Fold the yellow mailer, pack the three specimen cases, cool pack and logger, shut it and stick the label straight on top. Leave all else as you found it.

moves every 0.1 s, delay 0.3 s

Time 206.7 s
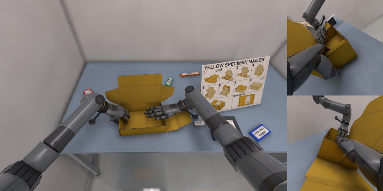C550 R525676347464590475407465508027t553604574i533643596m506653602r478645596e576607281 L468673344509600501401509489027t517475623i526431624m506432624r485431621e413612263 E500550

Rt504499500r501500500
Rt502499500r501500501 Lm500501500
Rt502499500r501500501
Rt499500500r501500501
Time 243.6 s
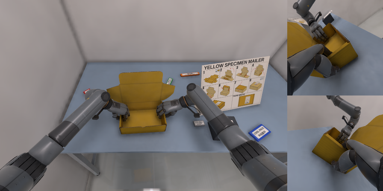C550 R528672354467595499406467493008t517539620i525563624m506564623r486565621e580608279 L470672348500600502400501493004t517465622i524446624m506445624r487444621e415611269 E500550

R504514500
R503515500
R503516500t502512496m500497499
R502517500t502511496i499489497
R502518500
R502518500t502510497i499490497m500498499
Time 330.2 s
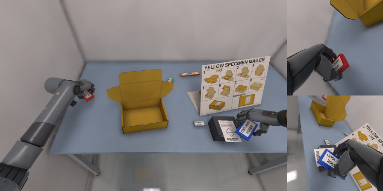C551 R612644322501600500427500568053t517508624i526578625m506578625r485578621e614597222 L419651374476594525433502425045t517487624i526426625m506425624r485429621e406610256 E500550

R447499507500485500500 L510496474t500482498r500502500
R447500507500484501500 L511496474
R447500508500484501500 L512496474
R448500511500485501500 L513497475
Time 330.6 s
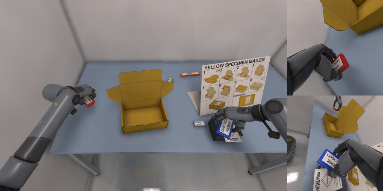C551 R585644325501600500411501546053t517508624i526578625m506578625r485578621e613598229 L424649361476594525434503425045t517487624i526426625m506425624r485429621e405612246 E500550

R448500514500486501500 L515497476
R449500517500488501500 L517497477500503500500
R450500519501489501500 L519497479500507500500
R450500521501489500500 L521497481499509500500e499499490
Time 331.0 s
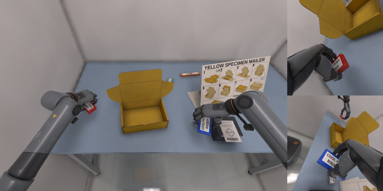C551 R565644329500600500404500527053t517508624i526578625m506578625r485578621e610602242 L429648351476594525434503425045t516487624i526426625m506425624r485429621e406614236 E500550

R451500521500489500500 L523497485499510500500
R452500522500490501500 L525498487499511500500
R452500523501490501500 L525498488499511501500
R452500523501489501500 L517498492500507501500
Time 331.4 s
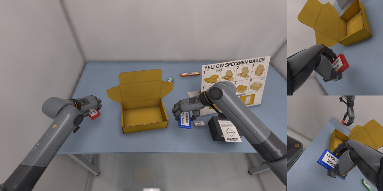C550 R543645337500600500400500510053t517508624i526578625m506578625r485578621e602604260 L438646343479594527426503432045t516487624i526426625m506425624r485429621e405613231 E500550

R452501522500489501500 L507499497
R456509519500490501500
R464518516501493501500t502517499i499491499 L499500500499500499500
R479515510501496501500
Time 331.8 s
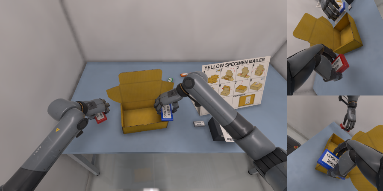C551 R522645347499600499400499493053t517508624i526578625m506578625r485578621e588604277 L446646339481594529418501442045t516487624i526426625m506425624r485429621e404613231 E500550

R493506503
hold
hold
hold
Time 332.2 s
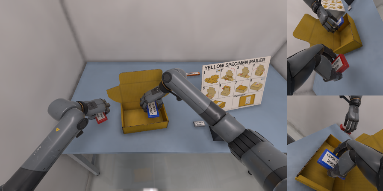C551 R509651352499600499401499484053t518508624i526578625m506578625r485578621e579603284 L446646338482594529418502442045t516487624i526426625m506425624r485429621e405613231 E500550

hold
hold
hold
hold
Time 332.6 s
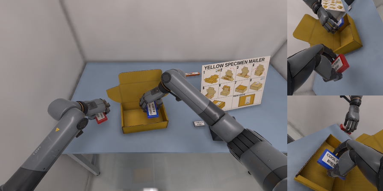C551 R509651352498600500401498484053t518508624i526578625m506578625r485578621e578603284 L446646339482594529418502442045t516487624i526426625m506425624r485429621e404613231 E500550

R500517500
R499534501 L499500500
R499544501
R500543500
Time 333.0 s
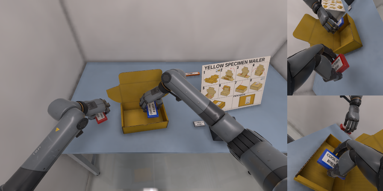C550 R509654353498600500401498484053t518508624i526578625m506578625r485578621e578604284 L446646339482594529418502442045t516487624i526426625m506425624r485429621e404613231 E500550

R500531499
R500516499
R500509500
R500508499 Lt502482498r500503499
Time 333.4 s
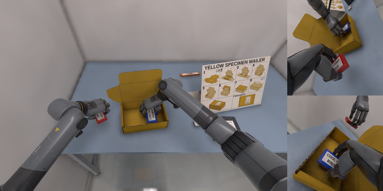C551 R509670352498600499401498484053t518508624i526578625m506578625r485578621e573606283 L446646338482594529418502442045t516487624i526426625m506425624r485429621e404613231 E500550

R500505500
hold
Rt500517498m500495499r500497499
hold
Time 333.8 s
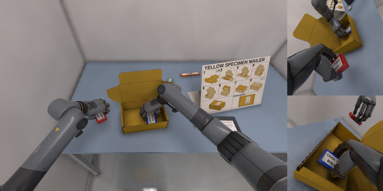C550 R509674353498600500401498484053t518508624i526578625m506578625r485578621e571606283 L446646339482594529418502442045t517487624i526426625m506425624r485429621e404613231 E500550

Rt500513499i500493499m500496499r500498500
Rt500504500i500498500m500499500r500499500
Rt500500501i500501500m500501500r500501500
Rt500499500i500501500m500501500r500502500
Rt500499500i500502500m500502500r500503500
Rt500498500i500503500m500503500r500503500
Rt500495500i501507500m500507500r499507500
Rt500492500i501509500m500510500r499510500
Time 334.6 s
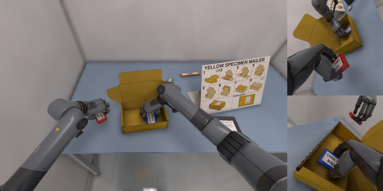C551 R509674353498600500401498484057t518506624i527580625m506580625r484580621e571606283 L446646339482594529418502442045t517487624i526426625m506425624r485429621e404613231 E500550

Rt499492500
Rm500506500
Rt499502500
Rm500502500
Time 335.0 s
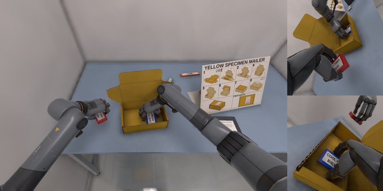C551 R509674353498600500401498484073t517499624i527588625m506587625r484589621e571606283 L446646339482594529418502442045t517487624i526426625m506425624r485429621e404613231 E500550

R500498500t500504500
R500488500t500504500
R500475500t500501500i500499500m500499500
R500461500t500505500i500497500m500498500
R502452499500501500500t500501500i500499500m500499500
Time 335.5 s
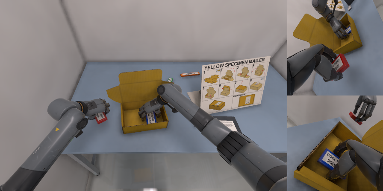C551 R509672353498600500401498484072t517502624i527589625m506590625r484590621e572606283 L446646338482594529418502442045t517487624i526426625m506425624r485429621e404613231 E500550

R511452495500505499500t500501500i500502500m500501500
R523460490499511499500i500502500m500501500 L503499499t500482497i500509498r500502500
R536474485499519500500 L516498497500504500500
R546488481500526500500 L531497495501509500500
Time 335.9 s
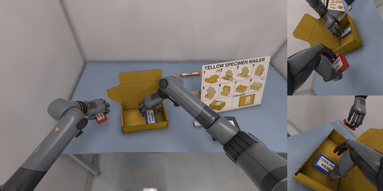C551 R511653352499600500401499487068t517504624i527588625m506589625r484590621e580604282 L446646339482594529418502442045t517487624i526426625m506425624r485429621e404613231 E500550

R551496478500529500500 L538497496501511501500
R552499478499529499500 L539497499500511500500
R551500482499529499500e522504447 L537499504500510499500e510506521
R551501486500529499500e515503449 L535500508500510499500e512505524
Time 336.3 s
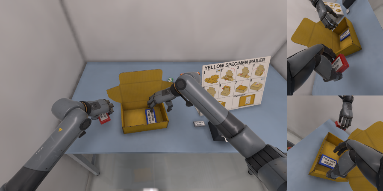C551 R529646345499600501402499522069t517504624i527589625m506590625r484590621e595607264 L457645337484594531413502451045t517487623i526426624m506425624r485429621e405613234 E500550

R548503492501531497500 L535500511500510500500e512503527
R545505499502534495500 L535500513500510499500e513502530
R542506505503535495500 L535502514500511499500e513501530
R540507509504535494500 L533504515500512499500e513499529
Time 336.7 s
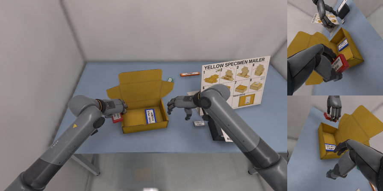C550 R551646339501600501422500562069t517504624i527589625m506590625r484590621e603608243 L473645341490594533406502465045t517487623i526426624m506425624r485429621e410615245 E500550

R535509509504535493500 L527511513500510499500
R530513508503533494500 L519518509500507499500
R522527506502521496500 L510514504
R516538504
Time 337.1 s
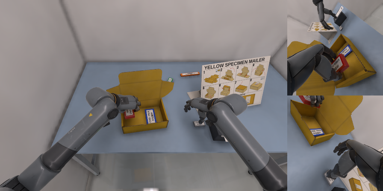C551 R568649342510599503464501593069t517504624i527589625m506590625r484590621e598613233 L487647347496594534402503480045t517487623i526426624m506425624r485429621e415615257 E500550

R508529502 L501500499500501500500
hold
hold
hold
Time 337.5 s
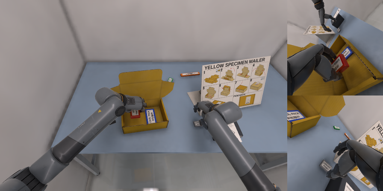C551 R576661344513599502482500598069t517504624i527589625m506590625r484590621e593616232 L489651348497594534401503484045t517487623i526426624m506425624r485429621e417615258 E500550

L499500500
hold
R501505500500501501500t500505500i500495500m500495500r500495500 L500509500
R502513501500503503500t500510500r501490500 L501524501
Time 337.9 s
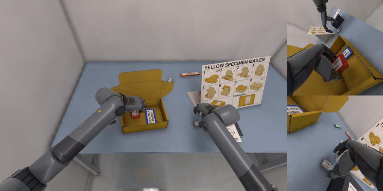C551 R576661344514599502482500598069t517504624i527589625m506590625r484590621e593616232 L489651348498594534401503484045t517487623i526426624m506425624r485429621e417615259 E500550

R503519501499503504500t500504500i500495500m500495500r500495500 L501538501
R503521501499503504500t500503500i500495500m500495500r500495500 L501544500
R503519501500502503500t500503500i500495500m500495500 L500538500
R502515500i500498500m500499500 L500523500
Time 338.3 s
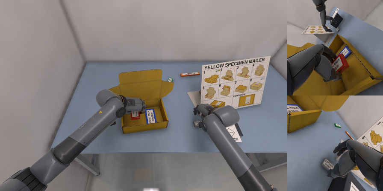C550 R576665344511599502484500599059t517510624i527585625m506586625r484583621e591617232 L490658348497594533401503484045t517487623i526426624m506425624r485429621e418616258 E500550

R500512499t500500499i500499500m500498500 L500512499
R500512499t500501500i500498500 L500508499
R500509500t500506500i500495500m500497500 L500506500
Rt500501500i500499500m500499500 L500503500t502482498m500507498r500503499
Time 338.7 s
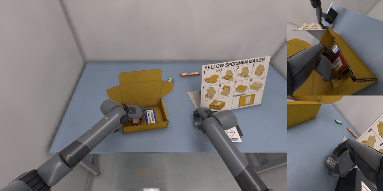C551 R577672344507600501486500599052t517513624i527581625m506582625r484580621e590617232 L490672348498594533401503484045t517487623i526426624m506425624r485429621e420617257 E500550

R500503499i500501500 L500501500
Ri500502500m500501500
hold
Rt500505500i500495500m500495500r500495500 Lt500491499i500504499m500503499r500501500
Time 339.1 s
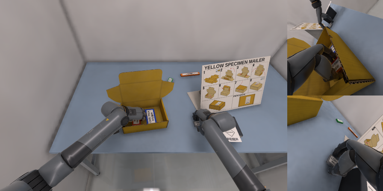C550 R577675345507600502486499599047t517515624i526578625m506579625r484580621e589618232 L490674348498594534401503484045t517487624i526426624m506425624r485429621e421617257 E500550

R500501500 L500501501t499500500i500500501m500500501r500500501
Rt500505500m500495500r500495500 Lt500501500i500499500m500499500r500499500
Rt500504500i500495500m500495500r500495500 L500501500t500501500i500498500m500498500r500498500
R501501499t500504500i500495500m500495500r500495500 L500495500t500501500i500497500m500498500r500497500
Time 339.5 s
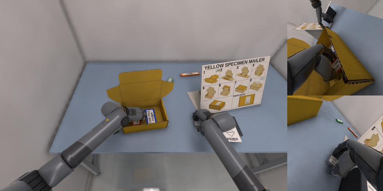C550 R577675345507600502486499599043t517517623i526577625m506576625r485577621e589618232 L490674348498594534401503484047t517488624i526426625m506424624r485429621e421617257 E500550

Rm500495500r500495500 L500483500t500502500i500497500m500497500r500496500
Rt500504500i500495500m500495500r500495500 L500468500t500505500i501491500m500492500r499489500e496498500
Rt500504500i500495500m500495500r500495500 L500456500t500503500r499489500e495497502
Rt500499500i500495500m500500499r500495500 L496451498500499500500t500501500
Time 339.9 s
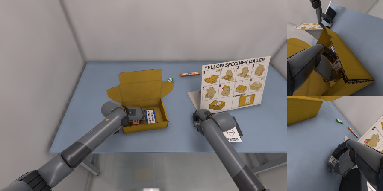C551 R577674345507600502486499599034t517521624i526573625m506571625r485571621e589618232 L490672348498594534401503484050t517490624i526424625m506422625r485426621e420617257 E500550

Rt500501500i500499500m500499500r500496500 L488452495499497499500t500499500
R500496499t500508498i500497499m500497499 L475462491498490498500
R500487499t501515497i500494499m500495499 L463478486497480496500t500499500
R500471500t501518496i499492498m500495498r500498499 L454490483497475495500
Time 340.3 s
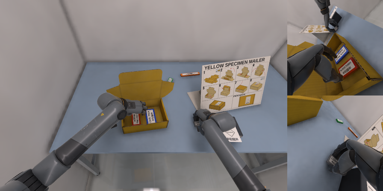C550 R577674345507600502486499599032t517521624i526570625m506569625r486566621e589618232 L488653347497594534402503483061t517493624i527416625m506415625r484415621e416615257 E500550

R498456500m500494498r500498499 L450496483497474496500e494505454
R491452498499496501500i499491498m500493498 L448499487498476495500e498503457
R480460495499487501500 L447501492499477495500e499500460
R467471492499477502500 L447501498500477494500e501499466
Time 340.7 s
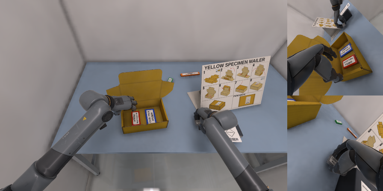C551 R577666344507600501486500599029t517523623i526569625m506569625r486564621e592616232 L472644341494595529411508455060t517492624i527415625m506415625r484415621e411617240 E500550

R457481490498469503500 L447501503501477494500e505501473
R452486490497465503500 L451502507503477491500e512504478
R450489492498464504500 L457503512507476486500
R448491497499465504500 L464504515510474483500
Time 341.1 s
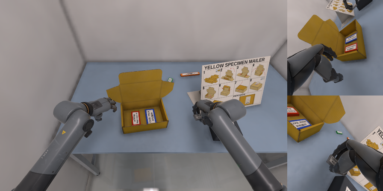C550 R566650342505600502463500593029t516523623i526569625m506568625r486563621e599612234 L449644338493596526433515427060t517492624i527415625m506415625r484415621e412617225 E500550

R447494502500469502500e495498537 L470504517511474481500
R446496508501472501500e487501541 L479504514509480485500
R446498513501474500500e482500545 L491503507505490493500
R447499516502474500500e478498547
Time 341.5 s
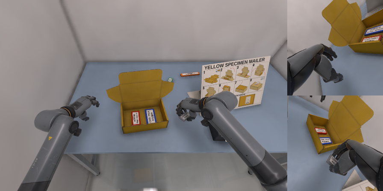C550 R541646339501600501419500558029t516523623i526569625m506568625r486563621e601609247 L430645345505593537474537411060t517492624i527415625m506415625r484415621e423620219 E500550

R448499516502475500500
R447499516503474500500t503516497r500500501
R447500515503472500500
R448505511502476501500
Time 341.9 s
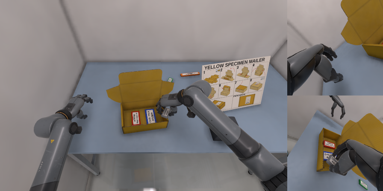C551 R521645344501600504404499527029t516523623i526569625m506568625r486563621e592608267 L428646347507591542485542411060t517492624i527415625m506415625r484415621e428622218 E500550

R449512505501483501500t502516496r500499500
R461512500501490500500 L500500500
R482506499
hold
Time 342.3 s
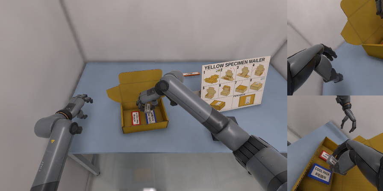C551 R498647349499600506400499490029t517523624i526569625m506568625r486563621e576604284 L428646347507591542485542411060t517492624i527415625m506415625r484415621e428622218 E500550

hold
hold
hold
R498514501
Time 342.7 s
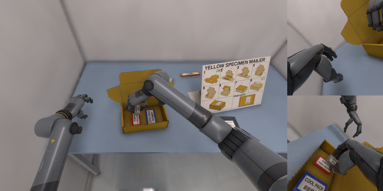C550 R491650349499600507401500484029t517523624i526569625m506568625r486563621e572604285 L428646347507590542485543411060t517492624i527415625m506415625r484415621e428622218 E500550

R497529501
R499537500
R500536500
R500526500
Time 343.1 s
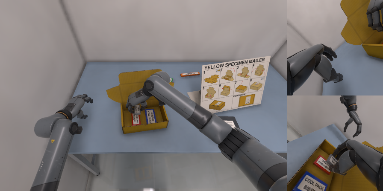C550 R490654350498600507401499484029t517523624i526569625m506568625r486563621e571605285 L428646347507590542485543411060t517492624i527415625m506415625r484415621e428622218 E500550

R500514499
R500509499
R500508500
R501505500
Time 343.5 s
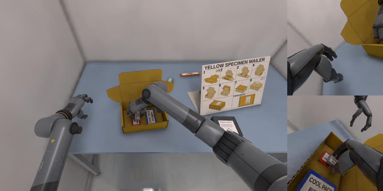C551 R490667350498600507401499484029t517523624i526569625m506568625r486563621e568607284 L428646347507591542485543411060t517492624i527415625m506415625r484415621e428622218 E500550

hold
hold
R502502500t500512497i500493498m500495498
R502501500t500504499i500498499m500498499
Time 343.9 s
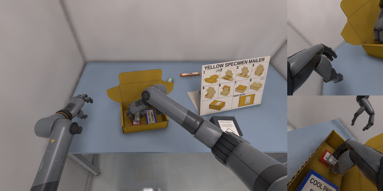C550 R490668350498600508401499484029t518523624i526569625m506568625r486562620e567607284 L428646347507590542485543411060t517492624i527415625m506415625r484415621e428622219 E500550

Rt500499500i500501500m500501500
Ri500502500m500502500r500502500
R501501500t500499500i500502500m500502500r500503500
R501497500t500498500i500502500m500502500r500504500
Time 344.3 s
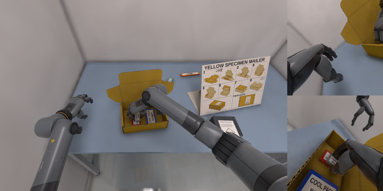C550 R490668350498600508401499484031t518522624i526570625m506568625r486562621e568607283 L428646347507590542485543411060t517492624i527415625m506415625r484415621e428622218 E500550

R500479500t500495500i500505500m500507500r499509500
R500459501t500492500i501508500m500510500r499511501
R503449499r499511501
R509451497t499497500r499509500
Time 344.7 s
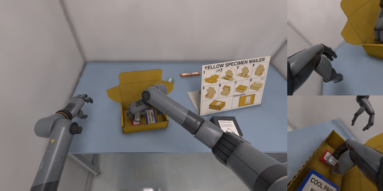C551 R490665349498600507401499485037t518519624i526573625m506572625r486567620e569607283 L428646347507591542485543411060t517492624i527415625m506415625r484415621e428622218 E500550

R521458493500505500500
R533466490500511500500
R541474487500514500500r500501500
R544478486500514500500
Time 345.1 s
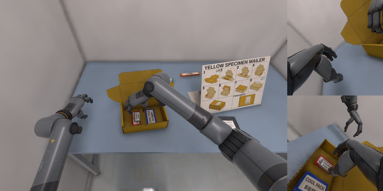C551 R493646349498600508401499485050t517513624i527580625m506580625r485579621e577604284 L428646347507590542485543411060t517492624i527415625m506415625r484415621e428622218 E500550

R545481488500514499500
R546481493499515499500e527499474
R545481503499515500500
R543481514500515500500
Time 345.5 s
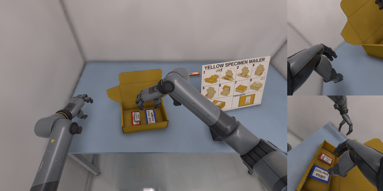C550 R513634343500600509400500508050t517513624i527580625m506580625r484580621e592605273 L428646347507590542485543411060t517492624i527415625m506415625r484415621e428622218 E500550

R542482522500514499500
R540483527499514499500
R538483530499515500500
R535483532500515500500
